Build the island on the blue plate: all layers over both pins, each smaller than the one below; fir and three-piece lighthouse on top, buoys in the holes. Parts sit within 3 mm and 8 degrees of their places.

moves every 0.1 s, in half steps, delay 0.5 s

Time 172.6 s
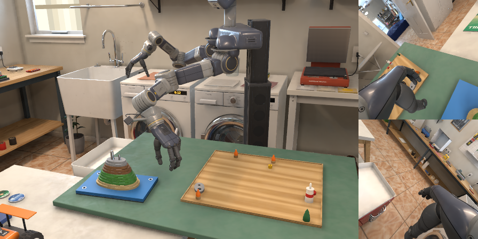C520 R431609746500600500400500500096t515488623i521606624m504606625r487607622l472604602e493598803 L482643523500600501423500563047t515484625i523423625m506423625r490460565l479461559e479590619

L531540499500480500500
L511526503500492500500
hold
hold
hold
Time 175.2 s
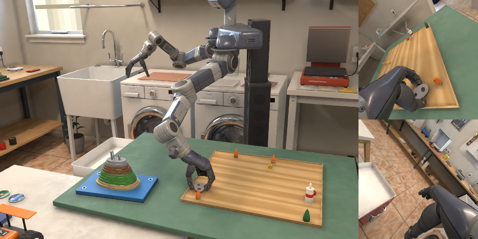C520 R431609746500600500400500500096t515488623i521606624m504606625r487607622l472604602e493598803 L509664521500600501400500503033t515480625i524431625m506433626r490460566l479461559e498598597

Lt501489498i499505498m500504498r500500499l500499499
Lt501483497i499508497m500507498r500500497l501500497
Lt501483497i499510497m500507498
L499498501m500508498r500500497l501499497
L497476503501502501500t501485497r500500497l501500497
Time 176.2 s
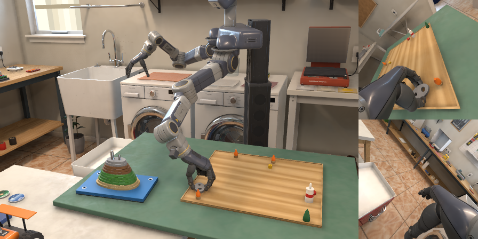C520 R431609746500600500400500500096t515488623i521606624m504606625r487607622l472604602e493598803 L509663521500600502400500502030t515478624i525434625m507432625r490460562l479461556e498598596

L404454516499568501500e455486570
L406454514499568499500e462478560
L406452514499568499500r499499499l500499499e470476553
L404452516500568500500e477476547
L404454516500566500500e484474539
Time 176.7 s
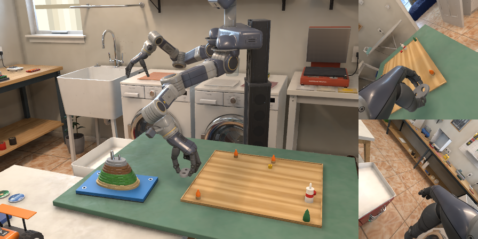C520 R431609746500600500400500500096t515488623i521606624m504606625r487607622l472604602e493598803 L491646523500600501410500544030t515479624i524434625m507432625r490460559l479460553e483592612

L406454514499566501500r500499499l500499500e486466529
L406454514499568501500e489462521
L404452516499568501500e494464511
L408458514500564500500e497462500
L418466514500558500500
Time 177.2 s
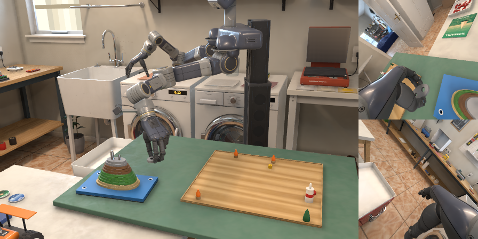C520 R431609746500600500400500500096t515488623i521606624m504606625r487607622l472604602e493598803 L466635527502600501450500587030t515479624i524434626m507433625r490458557l478459551e476587624

L441494509500544503500
L467518505500526503500
L489518502
L499506501500502500500
L503500503
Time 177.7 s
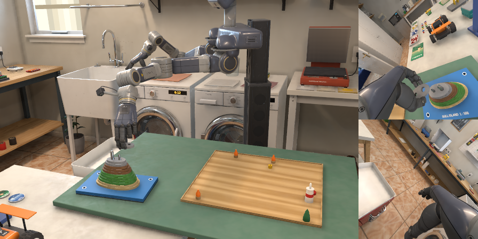C520 R431609746500600500400500500096t515488623i521606624m504606625r487607622l472604602e494598803 L440623530502600499510500599030t515479624i524434626m507433625r490457556l478458551e474576629

hold
hold
hold
L501504501500502500500
L500510500t502484496
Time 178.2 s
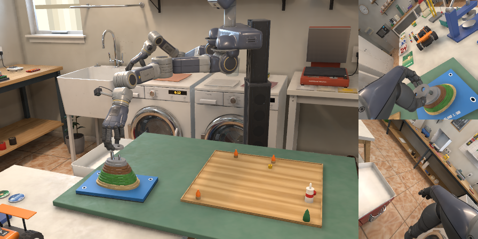C520 R431609746500600500400500500096t515488623i521606624m504606625r487607622l472604602e493598803 L433626531501600499527500596030t515479624i524434626m507433625r490457556l478458551e475575627

L500512500
L501512501
L501510501
L503510500
hold
hold
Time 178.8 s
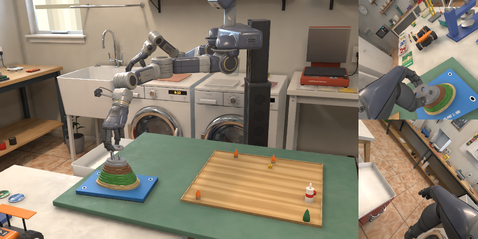C520 R431609746500600500400500500096t515488623i521606624m504606625r487607622l472604602e493598803 L433627531501600499528500596030t515479624i524434626m507433625r490457556l478458551e475576627

L503498503
hold
L501502501
L503514500
L504526502
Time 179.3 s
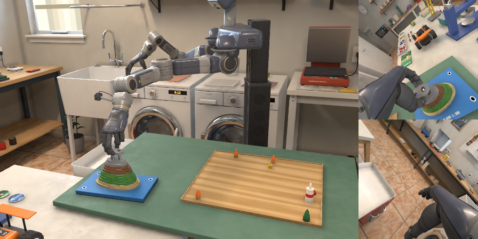C520 R431609746500600500400500500096t515488623i521606624m504606625r487607622l472604602e493598803 L432630531501600499528500596030t515479624i524434626m507433625r490457556l478458551e475578626

L503528503
L501520501
L501510501
hold
hold
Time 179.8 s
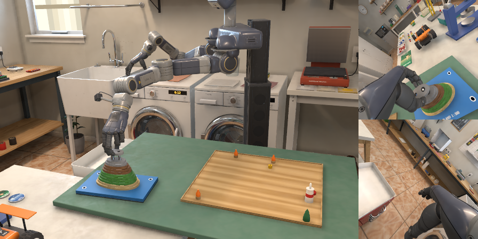C520 R431609746500600500400500500096t515488623i521606624m504606625r487607622l472604602e493598803 L433632531502600499528500596030t515479624i524434626m507433625r490457556l478458551e475580626

hold
hold
Lt501492499i499505499m499504499
Lt500499500i500501500m500501500
Lt500502500i500499500m500498500
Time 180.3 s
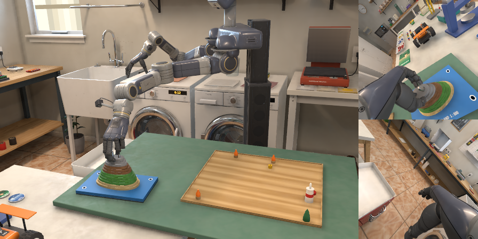C520 R431609746500600500400500500096t515488623i521606624m504606625r487607622l472604602e493598803 L432636531501600499528500596030t515479624i524434626m507433625r490457556l478458551e475582626

L503494500t500502500i500497500m501497500
L503480500t500503500i500496500m500496500
L504462502t500504500i500492500m500494500r500501502l500501501e499474501
L503442503t500501500r500501504l501502505
L503430503t500498500l500501503
L511442509501500501500r500501506l501502505
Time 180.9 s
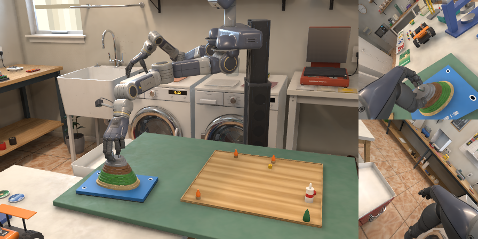C520 R431609746500600500400500500096t515488623i521606624m504606625r487607622l472604602e493598803 L432636531501600499528500596034t515481624i524433626m507431626r490457556l478458551e475582626

L516464515i500500499l501501504
L517490517r500501505l501501504
L516508515501500501500r500500502
L511510509r500500502
Ll500500501
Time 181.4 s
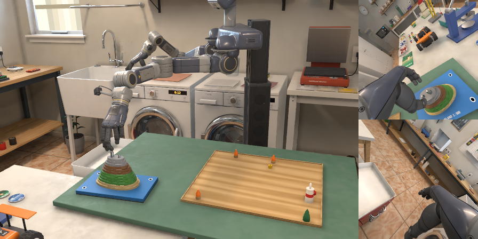C520 R431609746500600500400500500096t515488623i521606624m504606625r487607622l472604602e493598803 L433623531501600499528501596042t515482624i524425626m507425626r490459560l478460555e475575627

L501500501
hold
hold
Lt500503501i499496502m499505498
Lt500513501i497486502m498518487
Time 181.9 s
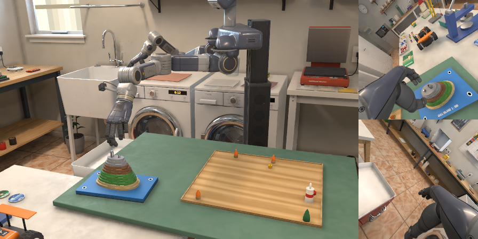C520 R431609746500600500400500500096t515488623i521606624m504606625r487607622l472604602e493598803 L436622534500600500528500596041t515481624i524425625m507425626r490460566l479461559e473573632

Lt500523500i496476500m499530467
Lt500526498i494476497m500524458
Lt500519497i494484496m501512465
Lm501502481
Li498497499m501501492
Li499499500
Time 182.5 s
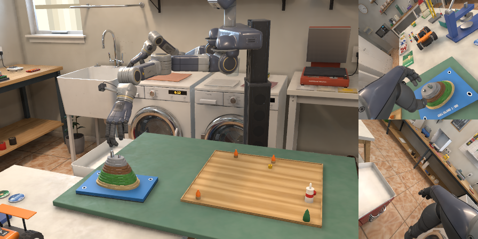C520 R431609746500600500400500500096t515488623i521606624m504606625r487607622l472604602e493598803 L436623534500600500528500596044t515485625i523419627m506432622r490460566l479461560e473573631

Lm500500499
hold
hold
B496502500
B485506502
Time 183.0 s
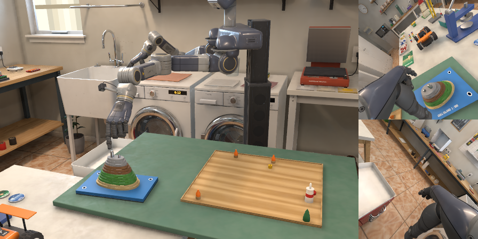C520 R431609746500600500400500500096t515488623i521606624m504606625r487607622l472604602e493598803 L436623534500600500528500596071t515512623i516395623m506456575r490460566l479461560e473573631

B470512504
L513496497500500503500 B460516505
B458517505
B464515505
L494502502 B477509503
hold
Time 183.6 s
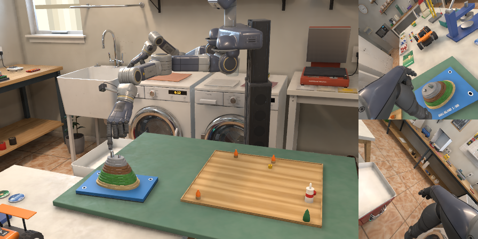C520 R434610745501600500400501500096t515488623i521606624m504606625r487607622l472604602e499598800 L439623533501600500527500596071t515512623i515394624m506456574r490460566l479461560e480573628

hold
hold
hold
hold
hold
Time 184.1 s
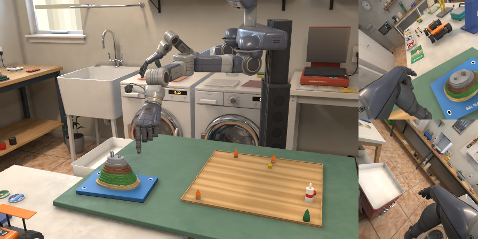C520 R454607734499600501400499498096t515488623i521606624m504606625r487607622l472604602e513598793 L463622522498600500526500597071t515512623i515394624m506456574r490460566l479461560e497573621

hold
hold
hold
hold
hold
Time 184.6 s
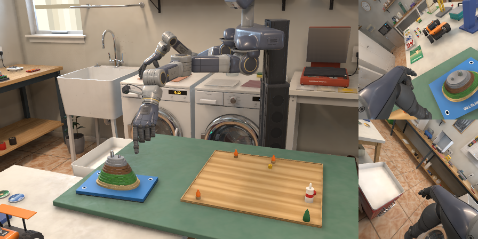C520 R452609735500600500400500498096t515488623i521606624m504606625r487607622l472604602e513598794 L460622523500600500526500597071t515512623i515394624m506456574r490460566l479461560e496573621

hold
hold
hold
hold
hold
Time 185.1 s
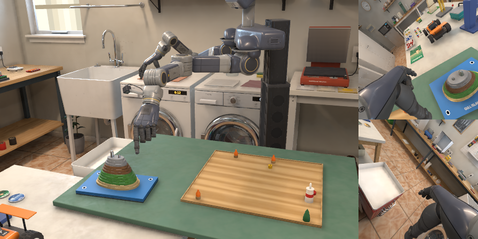C520 R452609735500600500400500498096t515488623i521606624m504606625r487607622l472604602e513598793 L461623523500600500526500597071t515512623i515394624m506456574r490460566l479461560e496573621

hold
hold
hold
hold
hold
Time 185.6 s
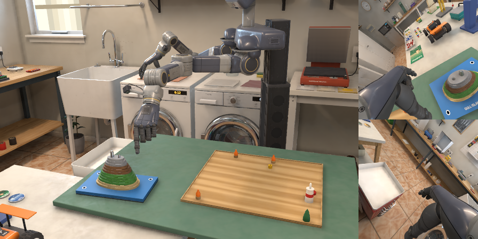C520 R452609735500600500400500498096t515488623i521606624m504606625r487607622l472604602e513598793 L461623523499600500526500597071t515512623i515394624m506456574r490460566l479461560e496573621

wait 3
L513476497t500487502i500513502
L530460489500498500500t500482502i500518502
L561472478500496500500t500484501i500516501
L588498467500494500500t500488500i500512500e505490482
L605516458500494500500t500488500i500511500e509492474
L612524454500494500500t500486500i500512500e512496465
L615528454500492500500t500488500i500512500e515500460
L615528454500492500500t500500499i500502500e520500453
L615526454500494500500t500495499i500507499m500500499r500500499l500500499e524504446
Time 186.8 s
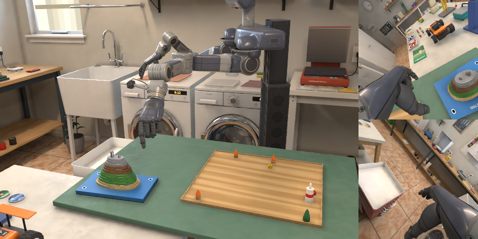C520 R452609735500600500400500498096t515488623i521606624m504606625r487607622l472604602e513598793 L470618520500600500524500597045t515495625i515412625m506456574r490460566l479461560e497569619

L617526455500494500500t500498500i500502500m500501500r500501500l501500500e530502441
L617528455500492500500i500503500m500500501r500501500e535508440
L615526454499492501500i500501500m500500501r500500501e541510437
L613526456499492499500t501494499i501508499m500499499r500499499l500500499e546512435
L613526456499492499500t500498500i500502500m500500499r500499500l499500500e550514439
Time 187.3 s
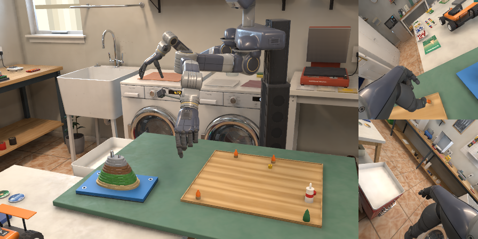C520 R452609735500600500400500498096t515488623i521606624m504606625r487607622l472604602e513598793 L500625507500600500518500598025t515482624i515426626m506456574r490460566l479461560e502568607

L613526456499494501500t499500500i500498500m499500500e561516436
L616526456499494501500t499502500m500500501e569516436
L616526456500492500500t500501500l501500500e574520442
L615526454500492500500e583524445
L615526454499492499500i499500500e591524449
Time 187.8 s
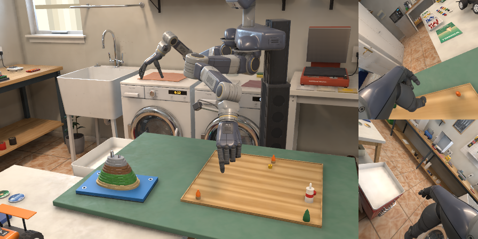C520 R452609735500600500400500498096t515488623i521606624m504606625r487607622l472604602e513598793 L532633494500600500510500599016t515476624i516433625m506456574r490460566l479461559e514571589

L613526456497492500500
L606530460499494501500
L596532463499494501500
L565538477
L532540491
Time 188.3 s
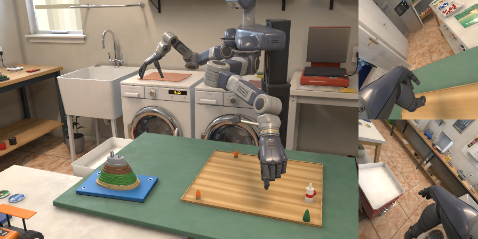C520 R452609735500600500400500498096t515488623i521606624m504606625r487607622l472604602e513598793 L560640482500600501505499600019t515477624i516429625m506456574r490459566l479461559e532575576

L507524496
L501506501499498499500
hold
hold
hold
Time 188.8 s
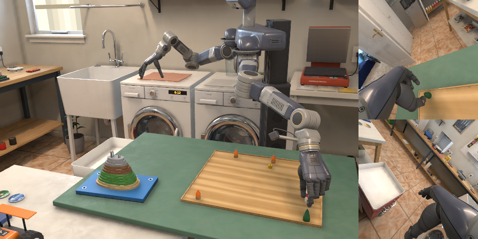C520 R452608735500600500400500498096t515488623i521606624m504606625r487607622l472604602e513598793 L586649471499600501499499600019t515477624i515429625m506456574r490459566l479461559e559584567

hold
L503514503
L502530506
L502538506
L503536503
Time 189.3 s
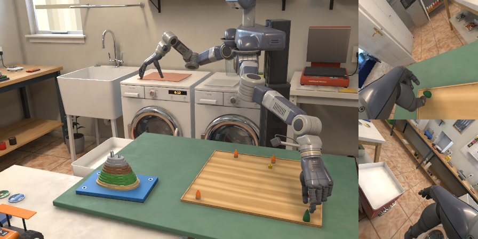C520 R452609735500600500400500498096t515488623i521606624m504606625r487607622l472604602e513598793 L587653471500600500498500600019t515477624i515429625m506456574r490459566l479461559e561586567

L503530503
L501520501
L500508503
hold
L501498501
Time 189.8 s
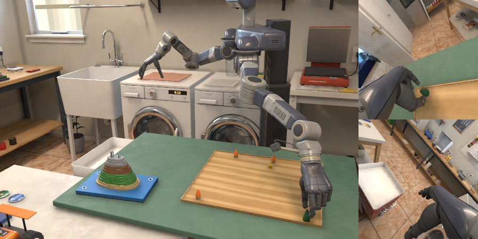C520 R452609735500600500400500498096t515488623i521606624m504606625r487607622l472604602e513598793 L587658471500600500498500600019t515477624i515429625m506456574r490459566l479461559e562590567

hold
hold
hold
hold
Lt500496500i500504500
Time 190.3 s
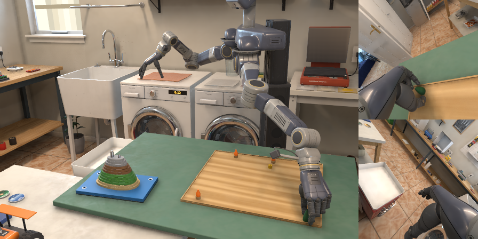C520 R452609735500600500400500498096t515488623i521606624m504606625r487607622l472604602e513598793 L587663471500600500498500600019t515477624i515429625m506456574r490459566l479461559e564593568

hold
Lt500496500i500505500
Lt500497500i500505500
Lt500497500i500505500
Lt500497500i501506500
Lt500497500i500501499
Lt500497500i500501499
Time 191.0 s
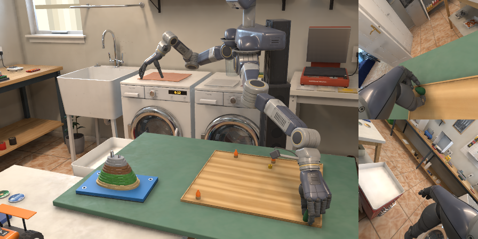C520 R452609735500600500400500498096t515488623i521606624m504606625r487607622l472604602e513598793 L587664471500600500498500600015t515474624i515431625m506456574r490459566l479461559e564593568

Lt500497500
Lt500497500i500501500
Lt500497500i500501500
Lt500496500
Lt499500500i500502500
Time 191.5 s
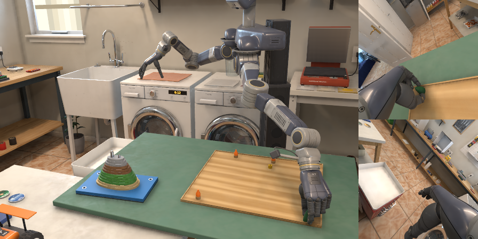C520 R452609735500600500400500498096t515488623i521606624m504606625r487607622l472604602e513598793 L587663471500600500498500600010t515470624i515434626m506456574r490459566l479461559e564593568

Lt500496498i501507498m500500498r500500498l500500499
Lt500494498i501509498m500500497r500500497l500500497
Lt501494498m500500497
Lm500500497r500500497l501500497
Lm500500497r500500497l501499498
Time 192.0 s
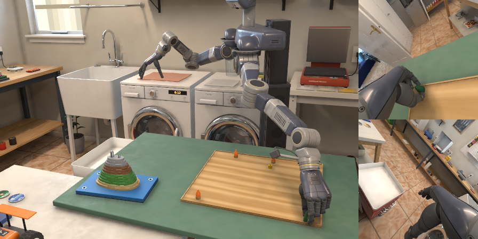C520 R452609735500600500400500498096t515488623i521606624m504606625r487607622l472604602e513598793 L587663471500600500498500600007t515467624i515432626m506456575r490459566l479461559e564593568

L501484504m500500497l501499498e493486495
L498460504m500500497r500500497l500500498e481470493
L480442510500504500500i501506499m500500497l500500498
L449440521500508500500t500498499i500503499m500500497r500499498l500499498
L419450532500510500500m500500499l500499500
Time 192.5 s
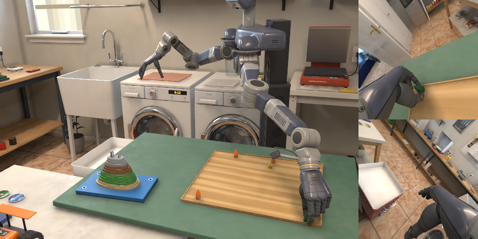C520 R452609735500600500400500498096t515488623i521606624m504606625r487607622l472604602e513598793 L587663471500600500499500600006t515466624i515433626m506456571r490459562l479461556e564593568

L398464542500514500500t500497499r499499500
L388474546500516500500t500495499i501504499m500500501e398468539
L387476547500514500500t500494499e407470543
L388476546500514500500t500494499i501505499m500500499r500499499e417474545
L388476549503516500500t501493498i501506498l500500499e425482551
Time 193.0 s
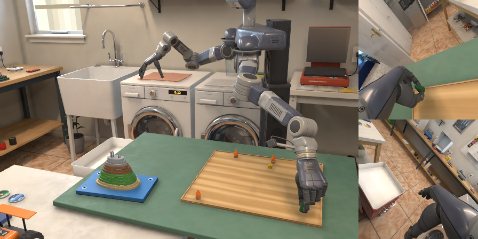C520 R452609735500600500400500498096t515488623i521606624m504606625r487607622l472604602e513598793 L582653473500600500501500600005t515466624i515435625m507456566r490459559l479460553e554585568

L387472547501516499500m500499498r500499498e432480553
L388476546500516500500t500495499i500506499e439482554
L388476546501514501500t500496499i500505499e444486558
L388474546501514501500i500504499e450488558
L388476546500516500500t500497499i500503499m500501502r500501501l501500501e455488558
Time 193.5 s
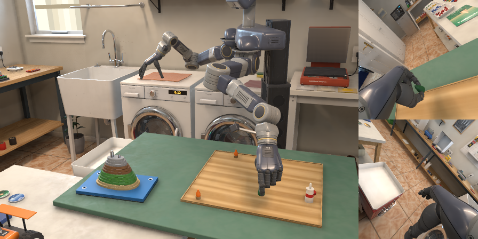C520 R452609735500600500400500498096t515488623i521606624m504606625r487607622l472604602e513598793 L549645487500600499516501599005t515465624i516435625m507456566r490458559l479459554e523575582

L388476546500516500500r500501502e461488559
L388474546500514500500m500501503l501500502e467488553
L387474547501514501500i501503500r500500502
L387474547501516501500
L385476546500516500500e481500541
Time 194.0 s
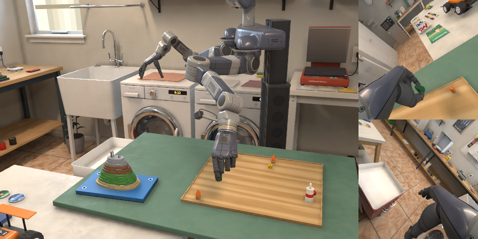C520 R452609735500600500400500498096t515488623i521606624m504606625r487607622l472604602e513598793 L520639498500600500529500596005t515465624i515435625m507455564r490458557l478459553e510572594

L387476544500516500500e485500535
L388474546500516500500e488502529
L390476547500514500500e490508522
L388476546501514501500e495510510
L392478545500514500500e499508501
